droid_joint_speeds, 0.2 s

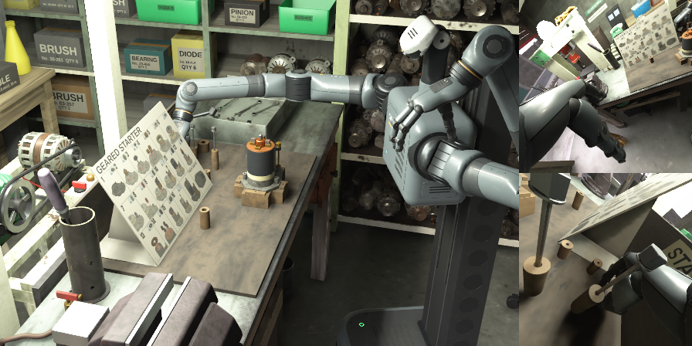R joints 77 46 -64 38 119 -69 -61, 738 -275 835, 1 5 -100, 48 88 5, 8, tips 17 29 123, 25 63 125, 6 44 75, -13 40 66. L joints -66 83 136 114 125 -115 25, 208 422 1249, 0 1 -100, -100 0 0, 96, tips 17 13 122, 29 -106 123, 6 -107 125, -18 -107 121. Torso joints 514. Base. Camera 634 1584 1848, -7 -87 -49, -100 8 -1

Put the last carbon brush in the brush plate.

[0.01, -0.02, 0.00, -0.04, 0.00, -0.01, -0.02, 0.92, 0.000, 0.000, 0.000, 0.000, 0.000, 0.000, 0.000, 0.000, 0.000, 0.000, 0.000, 0.000, 0.00, 0.01, 0.00, 0.00, 0.00, 0.00, 0.00, 0.00, 0.000, 0.000, 0.000, 0.000, 0.000, 0.000, 0.000, 0.000, 0.000, 0.000, 0.000, 0.000, 0.000, 0.000, 0.000, 0.00]
